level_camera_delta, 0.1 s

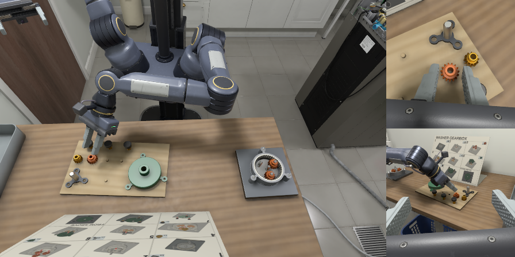R -522 411 669, 58 12 -81, -81 -4 -59, 110. L -292 610 338, -36 76 -54, -83 0 56, 31. Base. Camera 1543, 4 82 57, 100 -5 0

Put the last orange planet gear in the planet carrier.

R500500500500500500500 L495517493500501501500 B500500500
